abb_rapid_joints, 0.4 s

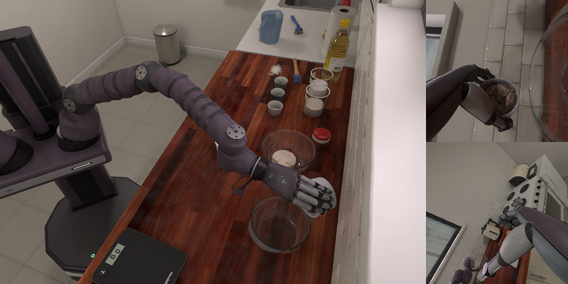R joints 3 -30 23 132 80 12 7, 437 -23 392, 40 92 -5, 90 -40 -18, 114, tips 15 -24 137, 21 109 141, 4 109 141, -13 110 136, -28 111 118. L joints 46 46 37 53 46 -21 -136, 764 721 147, 31 80 -52, -90 7 -43, 86, tips 15 5 140, 21 -96 141, 4 -97 141, -12 -94 136, -28 -95 120. Torso joints 513. Camera 1065 332 837, -64 24 -73, 40 91 -5
T_ROB_R: MoveAbsJ [2.7,-29.9,22.6,132.1,79.5,11.6,7.2], vmax, fine, tool0;
T_ROB_R: g_MoveTo 114.2;
T_ROB_R: Set_thumb [15.1,-24.4,137.4];
T_ROB_R: Set_index [21.1,109.2,140.6];
T_ROB_R: Set_middle [3.9,109.5,140.5];
T_ROB_R: Set_ring [-12.6,110.0,135.9];
T_ROB_R: Set_little [-28.1,111.1,118.2];
T_ROB_L: MoveAbsJ [46.3,46.3,36.7,53.4,46.4,-21.3,-136.2], vmax, fine, tool0;
T_ROB_L: g_MoveTo 86.3;
T_ROB_L: Set_thumb [15.4,4.9,140.5];
T_ROB_L: Set_index [21.2,-95.9,140.9];
T_ROB_L: Set_middle [4.2,-96.9,140.9];
T_ROB_L: Set_ring [-12.4,-93.7,136.0];
T_ROB_L: Set_little [-27.6,-95.3,120.4];
Set_torso [512.9];

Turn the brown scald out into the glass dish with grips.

T_ROB_R: MoveAbsJ [2.6,-29.9,22.5,132.2,79.6,11.6,7.1], vmax, fine, tool0;
T_ROB_L: MoveAbsJ [43.2,45.8,33.7,60.7,28.4,-27.5,-137.3], vmax, fine, tool0;
T_ROB_L: g_MoveTo 71.3;
T_ROB_L: Set_thumb [12.7,-20.0,141.5];
T_ROB_L: Set_index [20.0,-76.1,140.0];
T_ROB_L: Set_middle [4.5,-85.2,139.7];
T_ROB_L: Set_ring [-12.0,-88.6,135.6];
T_ROB_L: Set_little [-27.5,-95.5,120.3];
